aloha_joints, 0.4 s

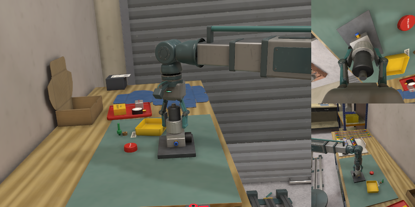R joints 29 93 65 79 0 -93 85, 579 -291 97, 0 0 -100, 92 -40 0, 55. Torso joints 668. Camera 557 742 447, 7 -96 -26, -100 -5 -8
[0.502, 1.615, 0.065, 0.079, -0.002, -1.616, 1.477, 0.58, 0.668]

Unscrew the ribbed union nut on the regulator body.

[0.502, 1.615, 0.065, 0.078, -0.002, -1.614, 0.385, 0.47, 0.668]
